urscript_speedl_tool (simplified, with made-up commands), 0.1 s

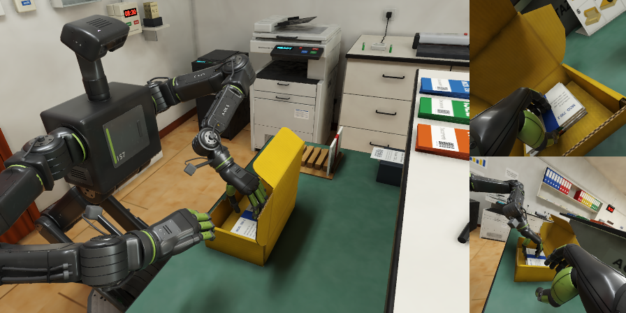R -122 503 510, 13 85 51, 75 -42 51, 47, tips 15 16 124, 21 78 126, 4 78 125, -13 78 122, -27 81 109. L 3 607 702, 12 99 -8, -83 14 54, 43, tips 15 -18 124, 21 -76 125, 4 -76 125, -12 -76 122, -28 -78 109. Base. Camera 1460, -2 52 85, 100 5 0

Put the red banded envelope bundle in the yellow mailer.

right: speedl(in_tool([0.000, 0.000, 0.000, 0.00, 0.00, 0.00]), a=5)
right: rq_move(128)
right: set_thumb([0.000, 0.000, 0.000])
right: set_index([0.000, 0.000, 0.000])
right: set_middle([0.000, 0.000, 0.000])
right: set_ring([0.000, 0.000, 0.000])
right: set_little([0.000, 0.000, 0.000])
left: speedl(in_tool([-0.004, -0.035, -0.086, 0.00, 0.00, 0.00]), a=5)
left: rq_move(140)
left: set_thumb([-0.001, -0.011, 0.000])
left: set_index([0.000, 0.000, 0.000])
left: set_middle([0.000, 0.000, 0.000])
left: set_ring([0.000, 0.021, 0.000])
left: set_little([0.000, 0.012, 0.000])
set_base([0.000, 0.000, 0.00])
